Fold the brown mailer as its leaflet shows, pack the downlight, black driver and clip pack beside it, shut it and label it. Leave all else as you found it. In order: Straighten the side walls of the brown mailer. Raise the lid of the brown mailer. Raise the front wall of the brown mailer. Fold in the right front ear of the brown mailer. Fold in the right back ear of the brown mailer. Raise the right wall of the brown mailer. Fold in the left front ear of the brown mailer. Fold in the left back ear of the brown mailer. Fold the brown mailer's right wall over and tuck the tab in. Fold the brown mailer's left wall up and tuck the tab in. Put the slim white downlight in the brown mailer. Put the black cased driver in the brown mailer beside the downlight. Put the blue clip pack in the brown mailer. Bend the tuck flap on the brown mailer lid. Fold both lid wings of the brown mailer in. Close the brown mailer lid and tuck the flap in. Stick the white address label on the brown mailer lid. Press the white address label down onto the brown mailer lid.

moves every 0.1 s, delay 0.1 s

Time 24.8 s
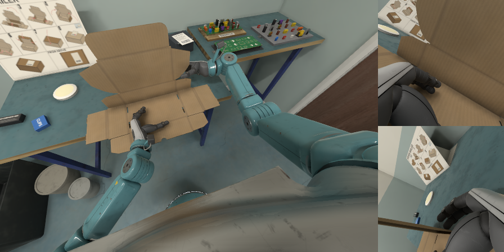C560 R486584356430487430431537562061t515508624i521585625m504583625e557588305 L464608322547535581586505449096t515512623i521394624m504394625e423611212

R492500521481511488500
R492501521483511488500
R491507521487510489500
R491512521492510491500
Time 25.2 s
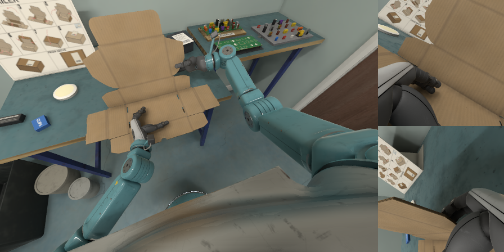C560 R483584364419483444447561559062t515508624i521585625m504585625e557585307 L464608322547535581586505449096t515512623i521394624m504394625e423611212

R493510514496507495500
R497505506
hold
hold
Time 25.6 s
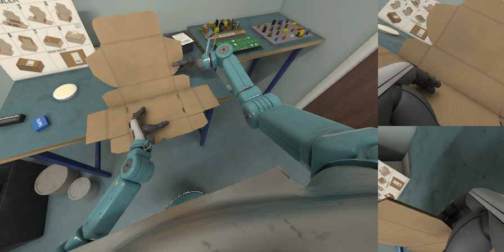C560 R480587370413486453458570558062t515508624i521585625m504585625e555583309 L464608322547535581586505449096t515512623i521394624m504394625e423611212

hold
hold
R500502501
R499502502
R499502502
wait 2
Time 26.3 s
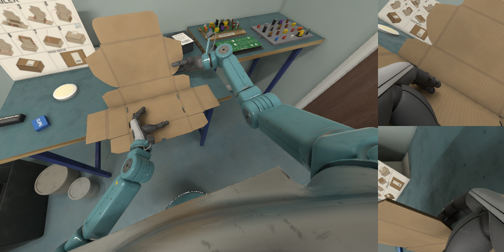C560 R480587371413486453458570558062t515508624i521585625m504585625e555583309 L464608322547535581586505449096t515512623i521394624m504394625e423611212

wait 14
R515500505500499500500 Lt500492502i500502501m493508501
R531499507501499501500 Lt500487501i500508501m498509500
R546496504505500502500 Lt500483501i500511501m499513500
R552495496510501502500 L501509499t500487500i500513500
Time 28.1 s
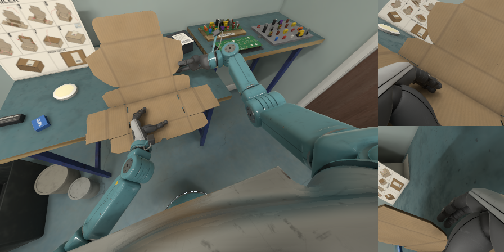C560 R489587372413486453457568559062t515508624i521585625m504585625e558582310 L463609321546536581586504449091t515503624i521400625m508394625e423611212

R545492483516503502500 L502498498t500495500i500511500m495514501
R533492469521505502500 L502486496t500496500i500505500m494514501e497499505
R526490459525506503500 L499475497496502500500t500498500i500505500m496513501e491496512
R528489452529507503500 L494466501493507506500t500495500i500502500m499500500e477490525
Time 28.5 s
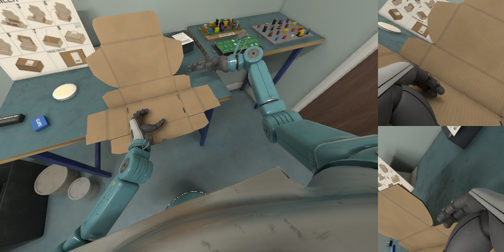C560 R506584363411496455460550577062t515508624i521585625m504585625e573591299 L464605320547538580586501449069t515494624i521411625m504407625e423611212

R525492447529507505500 L490466505489514512500t500484499i500510500m500502500
R512500443525503507500 L488476509486519516500t499500500i500501500m500504500
R498509442519498509500 L488485512484522519500t500503500m500505500
R485516444513495510500 L488489514483523520500m500505500
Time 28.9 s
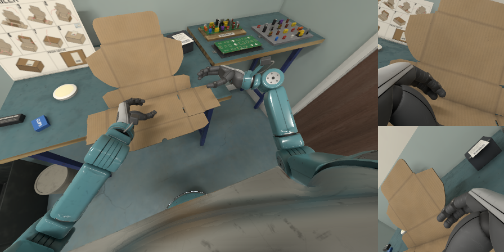C560 R514582340407506463464514592062t515508624i521585625m504585625e584604274 L460595322553559561572506431057t515486624i521417625m504411625e411604226

R478520445509493510500 L488489515483523520500t500504500
R476521446508492510500 L488490514483522519500
R476521447508491510500e486507459 L490491513485523519500
R475521447508491510500e496501464 L494493510489525518500
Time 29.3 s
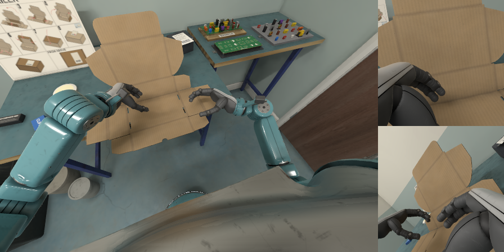C560 R506589320410500456456497590062t515508624i521585625m504585625e577611252 L455591327548582531548505413062t515492624i521414625m504414625e398588243

R475521447508491510500e503497469 L497495507494527517500
R476521447508492510500e505496474 L500497503498529515500
R476522447508492509500e506496480 L501499501500530514500
R475525449507492508500e504497486 L502500501501531514500
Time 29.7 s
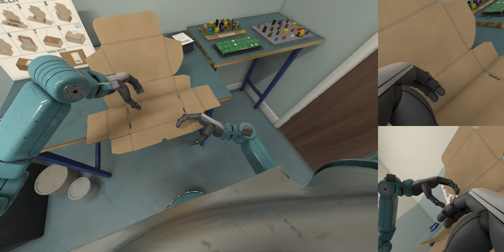C560 R495598294418492444447477582062t515508624i521585625m504585625e577610238 L453589329530595504505503400062t515492624i521414625m504414625e394575252

R476531456506493507500e500499494 L502500502501531514500
R476542469504496505500e494502504 L503501502501531513500
R475548485e488506516 L504502503503532511500
R471544504e482508530 L505504506504532508500
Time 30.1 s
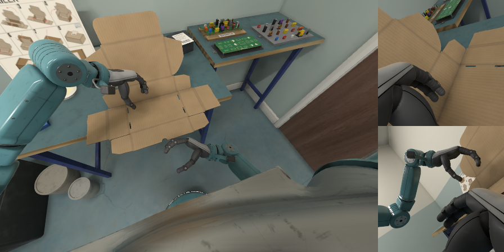C560 R486610278423489437443467576062t515508624i521585625m504585625e576610235 L453589329513599497466501406062t515492624i521414625m504414625e394569257

R470532518e476508535 L504505509505533506500
R474513527501500499500e476506533 L505506510506533504500
R481500525 L505507510506533504500
R490497515 L506511510506533504500
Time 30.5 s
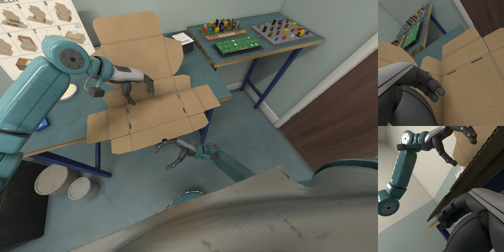C560 R473623285423489437443466575062t515508624i521585625m504585625e567613247 L455592333502600501422502437062t515492624i521414625m504414625e397566261

L505520509505529504500
L503535505503517503500
L501541501
L500531500
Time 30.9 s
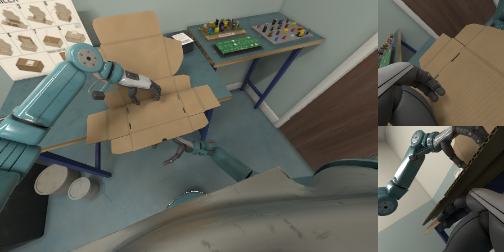C560 R471623287423489437443466575062t515508624i521585625m504585625e565613250 L457600336499600506406501466062t515492624i521414625m504414625e403567266

L499516500501501500500
L500510500
L500509500500500500500
R500501501 L499512500
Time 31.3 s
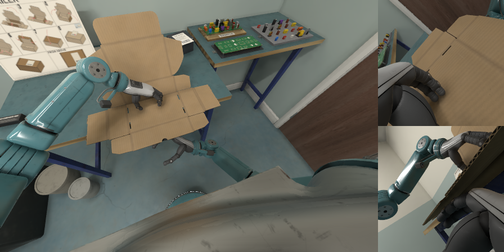C560 R471623287423490437443466575062t515508624i521585625m504585625e565613251 L457609336499600507406501467063t515493624i521415625m504414625e404571264

L499514500
Lt500498500
Lt500497501
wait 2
Lt500496501i500498501
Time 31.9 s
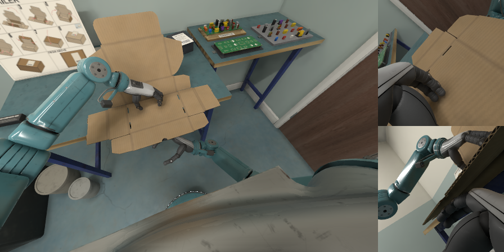C560 R471623288423490437443466575062t515508624i521585625m504585625e565613251 L457609337499600507406501467064t515494624i521416625m504414625e404571265

hold
R499497496 Lt500495500i500497500
R499493491 Li500497500
R498487490
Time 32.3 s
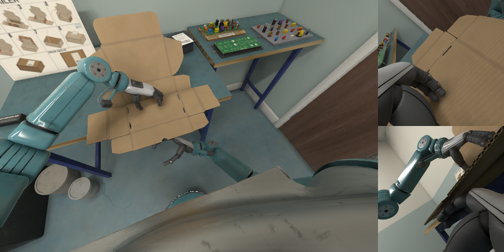C560 R471622286423490437443466575062t515508624i521585625m504585625e565613250 L457609337499600507406501467063t515493625i521416625m504414625e404571265

R498481494500500499500e513498496 L498514499t500495500i500497500
R498477499499500498500e515498502
R497474505499501498500e513498506 Lt500495500i500497500
R495472511500501498500
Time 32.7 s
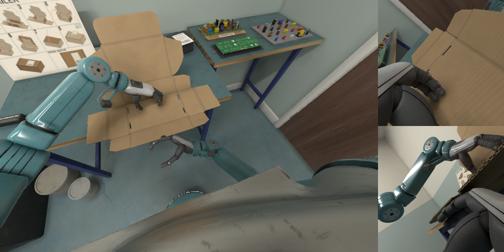C560 R471614284423491437443468575062t515508624i520585625m504585625e570612248 L457609336499600507406501467063t515493624i521415625m504414625e404571265

R494471516501501498500i502501501 Lt501495500
R494471521501501498500 Lt501495500
R494470525500501498500
R492477528499502494500m502504501 Lt501495501
